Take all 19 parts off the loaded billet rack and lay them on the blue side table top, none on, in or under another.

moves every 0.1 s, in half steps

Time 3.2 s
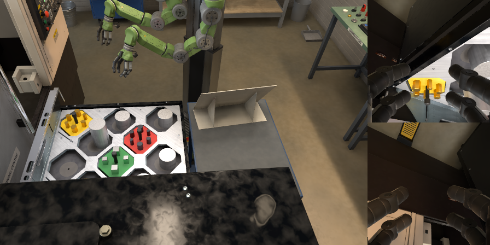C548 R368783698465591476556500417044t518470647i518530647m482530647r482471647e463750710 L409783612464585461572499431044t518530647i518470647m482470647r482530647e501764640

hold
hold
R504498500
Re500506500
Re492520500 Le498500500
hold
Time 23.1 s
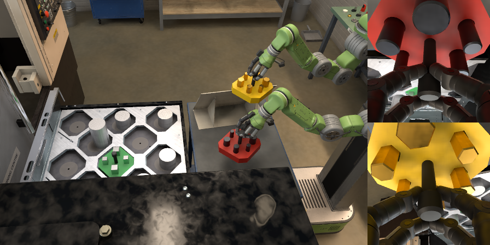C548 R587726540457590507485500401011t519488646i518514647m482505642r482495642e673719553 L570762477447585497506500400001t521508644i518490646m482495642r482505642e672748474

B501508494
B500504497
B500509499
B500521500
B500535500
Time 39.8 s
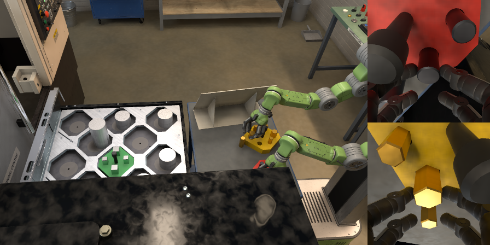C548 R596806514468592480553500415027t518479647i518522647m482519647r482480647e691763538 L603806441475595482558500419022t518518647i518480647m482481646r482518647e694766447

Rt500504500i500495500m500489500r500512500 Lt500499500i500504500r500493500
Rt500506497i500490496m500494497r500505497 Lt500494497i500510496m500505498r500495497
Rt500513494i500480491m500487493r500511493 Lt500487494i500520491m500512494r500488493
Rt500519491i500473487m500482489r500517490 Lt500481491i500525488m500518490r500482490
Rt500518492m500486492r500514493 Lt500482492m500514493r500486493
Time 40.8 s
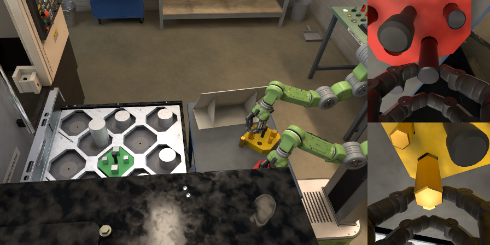C548 R596795514467592480553500415024t519480647i518521647m482505642r482494642e690760538 L603796441475595482558500418019t518517647i518482647m482493642r482504642e692764447

R528414476500508500500e502470490 L476414498500510500500e476478500
R545440459500516500500 L452436496500516500500
R560470445500522500500 L428468494500524498500
R569490439500526498500 L412488493500530498500
R574498435500526498500 L408496493500532500500
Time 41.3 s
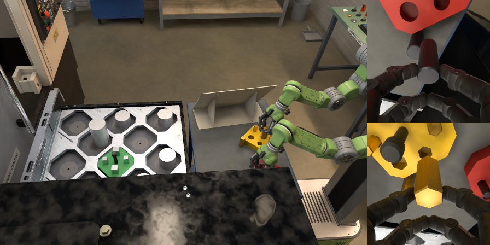C548 R609785502464592486537500407024t519481647i518521647m482505642r482494642e698758534 L586785440473595487540499409019t518517647i518482647m482493642r482504642e677754446

R574500435500526500500 L414500496500534502500
R573506437498528500500 L419510497499534504500
R559526451498526498500 L440532498499530504500
R537560472500524498500 L467560501499526504500
R518580489500520498500 L489578502502522502500
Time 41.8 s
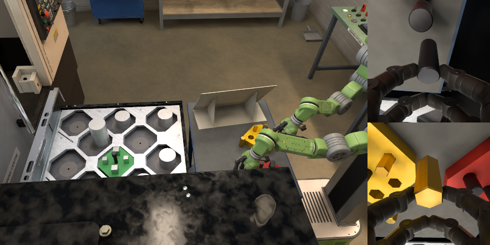C548 R623795489462592495514500401024t519481647i518521647m482505642r482494642e708763531 L569795439470595495514499401019t518517647i518482647m482493642r482504642e665745444

R509580497500516500500 L500576502502518502500
R504560503500510500500 L502558502500512502500
R504538503498504500500 L504538501
R504518501 L504518501
L506506501500500502500
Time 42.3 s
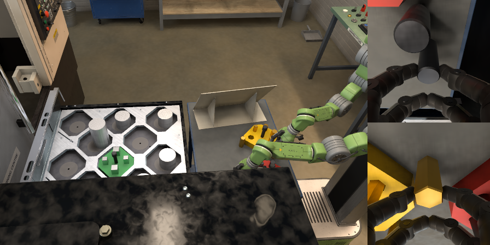C548 R623808489462592497507500400024t519481647i518521647m482505642r482494642e710768532 L569808440470595497507499400019t518517647i518482647m482493642r482504642e666748443

R504496501500500500500
hold
hold
hold
hold
L504494503
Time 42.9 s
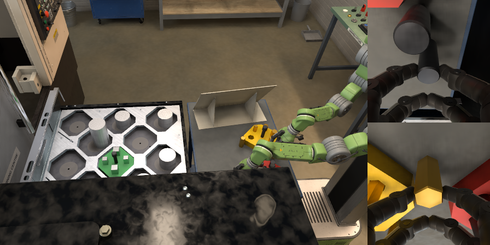C548 R623808489462592497507500400024t519481647i518521647m482505642r482494642e710768532 L569808440469595497507499400019t518517647i518482647m482493642r482504642e666749443

Ri500472487
hold
hold
R502500502t500510496i500485495m500494497r500505497 L504498501t500490496i500514495m500506497r500494497
R502502502t500501500i500500501m500499500r500501500 L504500501t499500500i500501500m500501500r500499500
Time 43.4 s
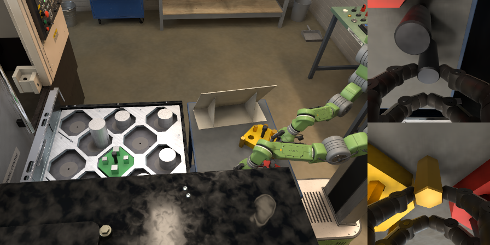C548 R623808489462592497507500400025t519480647i518521647m482506642r482494642e710768532 L569808440469595497507499400020t518517647i518481647m482493642r482505642e666749443

Rt500499500i500501500m500501500r500499500 Lt500501500i500499500m500499500r500501500
R504502501t500499500i500501500m500502500r500499500 L504500501t500501500i500499500m500499500r500502500
R504502501t500498500i500502500m500502500r500498500 Lt500502500i500498500m500498500r500502500
R502498500t500498500i500502500m500502500r500497500 L502496500t500502500i500498500m500498500r500503500
R502486502500504502500t500492499i500508499m500514502r500486502 L502480500t500508499i500492499m500489502r500513502
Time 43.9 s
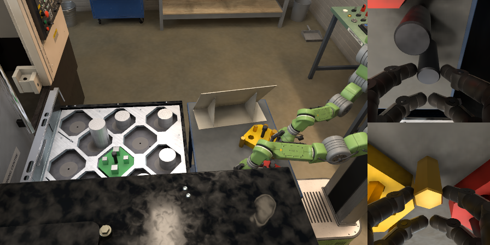C548 R623808489462592497507500400031t519477647i518524648m482509643r482491643e710768532 L569807440469595497507499400027t518521647i518478647m482490643r482508642e666749443

R504472503499508504500t500488499i500512499m500522503r500479503 L506462503t501511499i500489499m500482503r500520503
R507452507499514506500t500488499i500512499m500524503r500477503 L518442513500506500500i500492499m500482503r500519503
R509438518501520508500t500493500i500507500m500517502r500483502 L536432528500516502500m500487502r500513502
R514444539500526510500i500503500 L555446548499524504500t500501500i500499500r500507501
R518460560502528511500 L571472563499532504500r500504501
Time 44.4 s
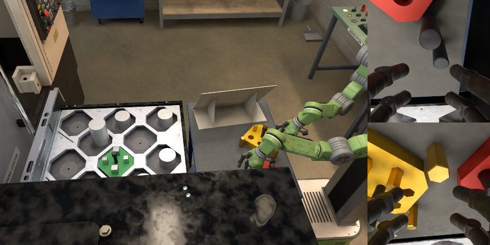C548 R625795495455589504490499401056t519464647i518536647m482534646r482466646e712767533 L577794447466594501495499400046t519531646i518469646m482470646r482529646e672752445

R522472575502528512500m500502500 L580484568502536502500
R523480579502528512500 L580486568502536502500m500499500
R524484577504528511500 L578486568502536502500
R523486571505526509500 L574488565502534502500
R517488554505520507500 L558490550502526502500
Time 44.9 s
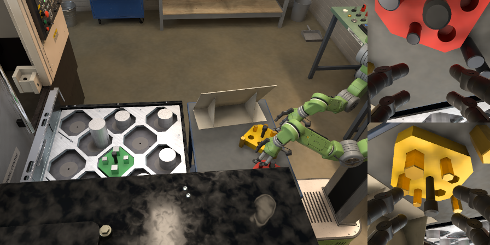C548 R631790515449584517467499406056t519464647i518536647m482536646r482465646e723768540 L597790464465593512464499407046t518531646i518469646m482469646r482531646e688763449

R510492534503514505500 L541494535502518500500
R505496517 L521496518
L507500505500504498500
hold
hold
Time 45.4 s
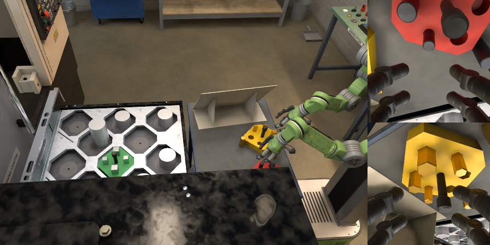C548 R632789518449584520463499407056t519464647i518536647m482536646r482465646e725768542 L601790467466593515459499409046t518531646i518469646m482469646r482531646e692764449

R491530505t500503500i500497500m500498500r500502500e502504502 L502530500t500498500i500502500m500502500r500497500
R482562509t500505500i500495500m500495500r500505500e506508503 L500562500t500495500i500505500m500504500r500495500
R482572511t500505500i500495500e504516503 L498574500m500504500e506518499
R487562508t500505500i500495500m500495500r500505500e502510502 L498562500t500495500i500505500m500504500r500495500e512518498
R493542503500500502500t500505500i500494500m500495500r500505500 L500540498t500495500i500505500m500504500r500495500
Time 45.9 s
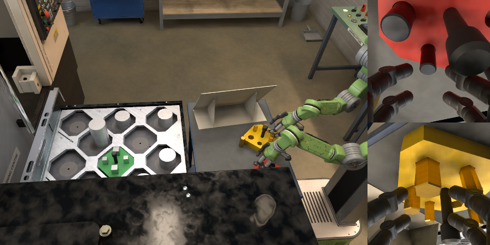C548 R627804520449584521462500407045t519470647i518530647m482531646r482470646e725770542 L600805467466593515459500409035t518525646i518474646m482474646r482525646e694768449

R500520500t500504500m500495500 L502518498i500505500m500504500
Rt500504499i500493498m500494499r500506499 L504504501t500499500i500501500m500501500r500499500
R504500501t500501500i500499500m500499500r500501500 Lt500496499i500507499m500507499r500493499
R502500500m500500501 Lt500499500i500501500m500501500r500499500
Rm500501501r500499501 Lt500496499i500506499m500505499r500494499
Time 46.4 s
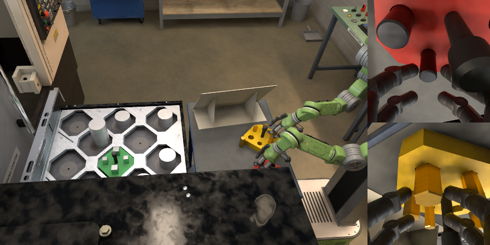C548 R627806520449583520463500407037t519473647i518526647m482527647r482474646e726771543 L600806467466593515459499409024t518521646i518480646m482479646r482520646e695770449

Lt500501501i500498501m500499501r500502501
hold
L500498498
hold
Lr500501500
L502500500
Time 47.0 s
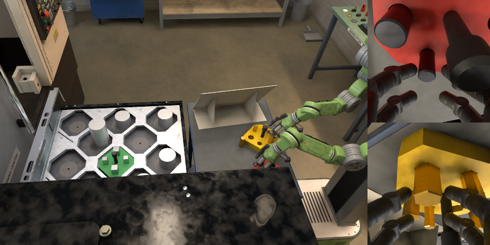C548 R627806520449583520463500407037t519473647i518526647m482527647r482473647e726771543 L600806467466593515459499409027t518521647i518479647m482478647r482521647e695770449

hold
hold
Rt500506500i500494500m500494500r500506500 Lt500494500i500506500m500506500r500493500
Rt500511500i500488500m500488500r500512500 Lt500489500i500511500m500511500r500489500
Rt500512500i500487500m500487500r500512500 Lt500495498i500507498m500507498r500493498
Rt500501500r500509500 Lt500490496i500516494m500515494r500485494
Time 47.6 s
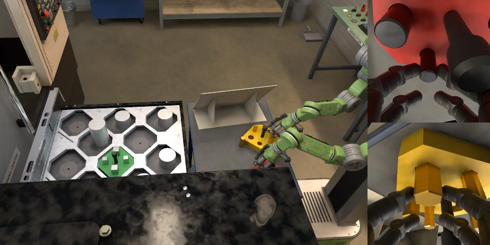C548 R627805520449583520463500407026t519479648i518521648m482518647r482482647e726771543 L600806467466593515459499409016t518515647i518483648m482486647r482514647e695770449

Rt500507497i500490496m500494497r500506497 Lt500485492i500524488m500520490r500480489
Rt500514494i500481491m500487493r500513493 Lt500483492i500524488m500519490r500481490
Rt500520492i500475488m500482490r500518490 Lt500482492i500525488m500514493r500486493
Rt500519492m500486492r500514492 Lt500483493
R504490501t500521492i500473488m500488495r500512495 L502490500
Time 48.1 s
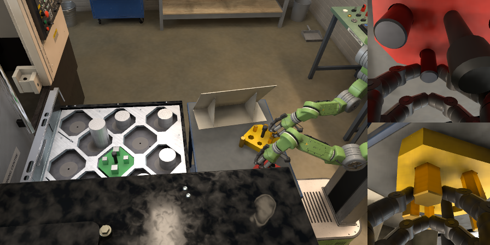C548 R627806520449583520463500407024t519479647i518519647m482506642r482494641e726771543 L600806467466593515459499409013t519515646i518485646m482494642r482505642e695770449

R502474500m500489495 L502480498
R502448498 L502462498
R502422498 L502440500
R502410511500502500500 L494428499500504500500
R502416535500504500500 L478428496500508500500
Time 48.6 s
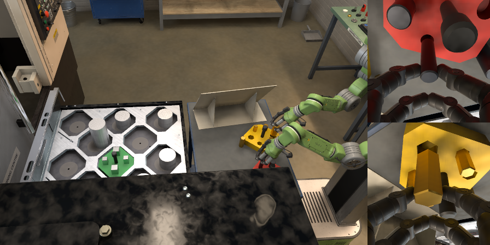C548 R627792521448583521462500407024t519480647i518520647m482506642r482495642e724767541 L599795467466593515458499409013t519515646i518485646m482494642r482505642e692766449

R502442561500504500500 L457446493500512500500
R498470583500506500500 L437470489500518500500
R498494595500508500500 L429496488500522500500
R498506597 L429512488500524500500
R501526579502506500500 L445534489500522502500
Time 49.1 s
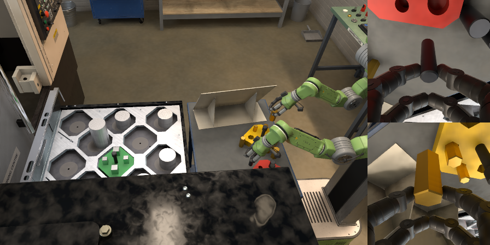C548 R627786543450583522458499409024t519480647i518520647m482506642r482495642e727766543 L583790465470593521443500418013t519515646i518485646m482494642r482505642e675755447

R504556547 L473556493500516502500
R505578519 L494568497500512502500
R505578505 L502560498500508502500
R504562499 L504546499500504502500
R505540497500500500500 L504530499
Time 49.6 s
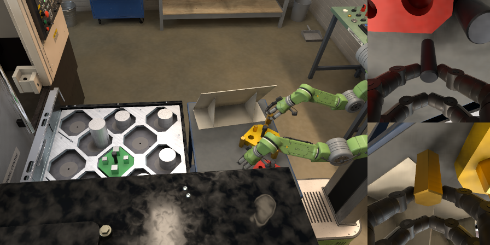C548 R627804550450583524456500410024t519480647i518520647m482506642r482495642e733771544 L579805464472593524435500424013t519515646i518485646m482494642r482505642e673757446

R503520496 L504516501
hold
L502500498
R504496499 L502498498
hold
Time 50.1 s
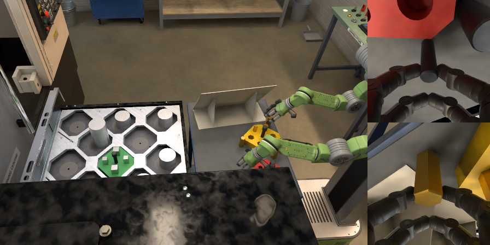C548 R627807549450583524456500410024t519480647i518520647m482506642r482495642e733772544 L579807464471593524435499424013t519515646i518485646m482494642r482505642e674757446

hold
R502500500t500515495i500479492m500491496r500508496 L504498501t500487494i500519492m500510495r500490495
R502502500t500505499i500493498m500497499r500503499 L504500501t500496499i500507498m500504499r500496499
Rt500499500i500501500m500501500r500499500 Lt500501500i500499500m500499500r500501500
R504502499t500499500i500501500m500501500r500499500 L502500498t500501500i500499500m500499500r500501500
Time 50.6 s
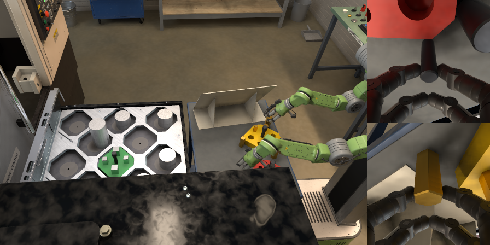C548 R627807549450583524456500410026t519479647i518521647m482507643r482494643e733772544 L579808464471593524435499424016t519516647i518484647m482493643r482506643e674758446

Rt500498500i500501500m500502500r500498500 Lt500502500i500498500m500498500r500502500
R502498500t500498500i500502500m500502500r500498500 L502496498t500502500m500498500r500502500
R502484500t500495499i500505499m500508501r500492501 L502480500t500506500i500495500m500493501r500508501
R502468498t500490499i500510499m500518503r500482503 L502458500t500511500i500490500m500484503r500516503
R502450488m500520503r500479503 L502430500t500512500i500488500m500481503r500519503
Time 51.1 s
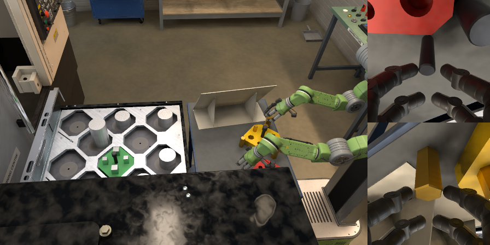C548 R627804549450583524456500410038t519472647i518526647m482515644r482486644e732772544 L579804464471593524435499424028t519523647i518478647m482486644r482514644e673757446

R502436474t500495500m500516503 L509412497502502500500m500484502r500516502
R501446447502502502500m500510501r500490501 L533418485502506502500r500510501
R498466425 L562440472502510502500m500495501
R499480413502502502500 L584468461502514500500
R501486409502502502500 L595488455504516501500
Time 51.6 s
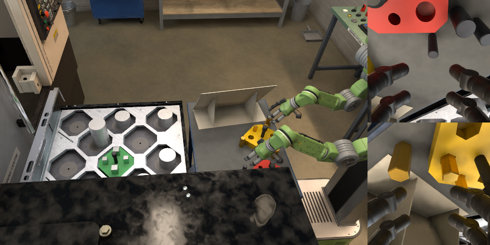C548 R626793534449582526455500411049t519467647i518532647m482532646r482469646e726769543 L590786459471592527430498428046t519531647i518469647m482470647r482530646e680757444

R501488409500502502500e479496490 L599500454504518501500r500501500e567540477
R499486411499502504500 L599500456504518501500
R498488415500502502500 L597500455504518501500
R499488421500502502500 L592504459504516501500
R500490439500502502500 L566514471504512501500
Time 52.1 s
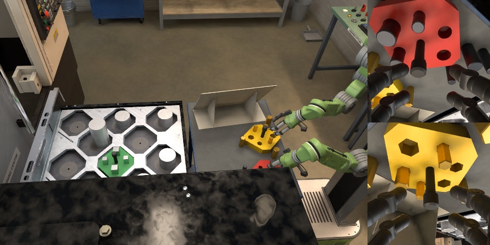C548 R626790511448581528453500412049t519467647i518533647m482532646r482468646e717767536 L615786447472590534421498439046t519531647i518469647m482469647r482531646e699766438

R501494460 L537522484502508498500
R501498482 L515518494
hold
hold
R502498502 L504498503
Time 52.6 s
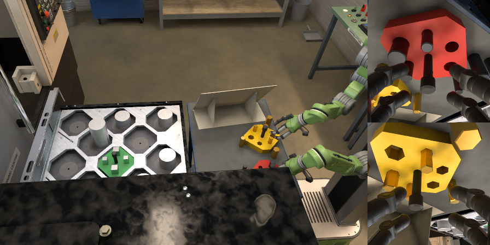C548 R625789506448580528453500412049t519467647i518533647m482532646r482468646e715766533 L619790445474590536419500442046t519531647i518469647m482469647r482531646e703768438

R500502502t500503500i500497500m500498500r500502500 L504504503t500497500i500503500m500503500r500498500
R491530507t500509500i500492500m500492500r500508500 L499530506t500495500i500506500m500505500r500495500
R482558513500498500500t500503500i500498500m500499500r500501500 L496558510t500495500m500506500
R480570513t500506499i500491499m500491499r500508499 L494570509t500495500i500506500m500505500r500495500
R484564510t500502500i500498500m500498500r500501500 L497562508t500495500i500505500m500505500r500495500
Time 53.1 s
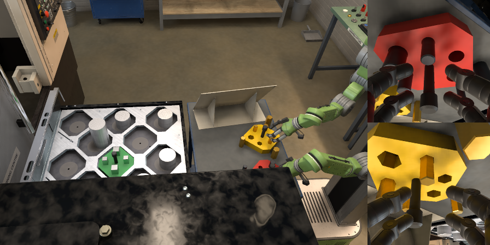C548 R622799507448581528453500412039t519473647i518528647m482528646r482473646e715770534 L619800447475590536418500442034t519525647i518475647m482475647r482526646e705772439

R493542507t500505500i500495500m500496500r500504500 L499540504r500495500
R499518504t500504501i500496501m500496501r500503501 L502518502t500495499i500507498m500508498r500494499
Rt500503500i500496500 Lt500499500i500501500m500501500r500499500
R504500501t500504499i500494498m500495499r500505499
Rt500501500i500499500m500499500r500502500 Lr500501501
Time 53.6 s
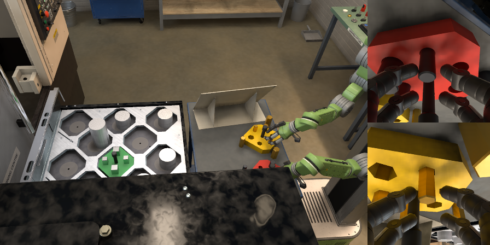C548 R621805508447581527453500412026t519479647i518521646m482521647r482478646e715772535 L618806447474590536419500442025t519521646i518480647m482480646r482521646e706773439

Li500499500
Rt500502501i500499501m500498501r500501501 Lt500497500i500503500m500503500r500498500
Rt500505500i500493500m500492500r500507500 Lt500492500i500509500m500509500r500492500
Rt500506500i500495500m500495500r500510500 Lt500496500i500503500m500503500r500497500
Rt500506500i500495500m500494500r500505500 Lt500495498i500509497m500508497r500491497
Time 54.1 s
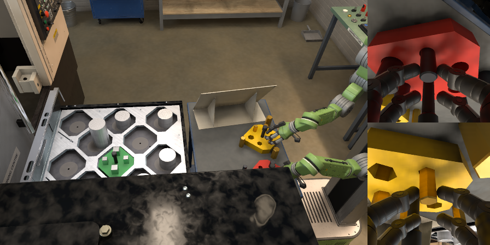C548 R621805508447581527454500411017t519483647i518517647m482516647r482484647e715772535 L618806447474590536419500442017t519516647i518483647m482484647r482517647e706773439

Rt500501500i500499500m500495500r500505500 Lt500491496i500516493m500514494r500485494
Rt500505498i500492497m500494498r500505498 Lt500484492i500524488m500522489r500477489
Rt500511495i500483493m500486494r500514494 Lt500485493i500523489
Rt500517492i500475488m500480489r500520489 L502498500t500483493i500523490m500513494r500487494
R502494500t500518491i500475488m500482490r500518490
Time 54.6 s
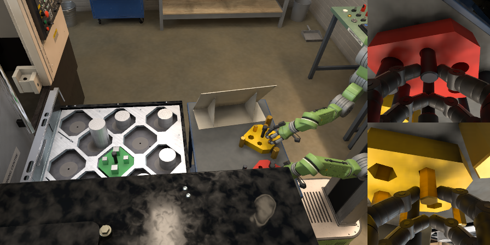C548 R621806508447581527454500411014t519485647i518515646m482506644r482494643e715772535 L618806447474590536419500442014t519515646i518485646m482495642r482506642e706774439

R502478500t500518492i500474488m500484492r500516492 L504488501
R502458500m500484492 L502476500i500524489m500513494r500487494
R502430500 L502458502
R502406500 L502442502
R502394502 L504430503
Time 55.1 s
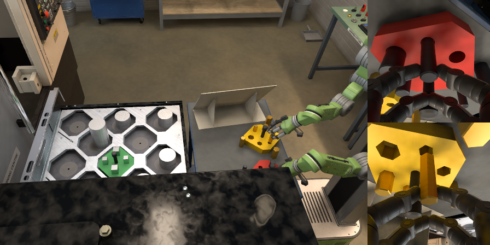C548 R621792508447580527454499411013t519486646i518515646m482505643r482495643e713768533 L618798447474590536419500442014t519514646i518485646m482495643r482506642e705771439

R499396506e476456484 L507428505500502500500e486480498
R484412526 L519440521500508500500
R467434551 L532456540500514500500
R451464573 L542476554500516498500
R444486582500502500500 L547490559500518498500
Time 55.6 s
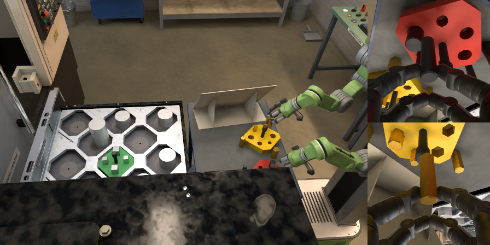C548 R614772517447581527454499411013t519486646i518515646m482505643r482495643e706760532 L624785454476590537414499448014t519514646i518485646m482495643r482506643e705767440

R441496587 L551498561500520498500
R439498587502502502500 L551500561500520500500
R441500585502502502500 L549504559500518500500
R444508580 L546512554500518498500
R457538562 L536532541502514498500
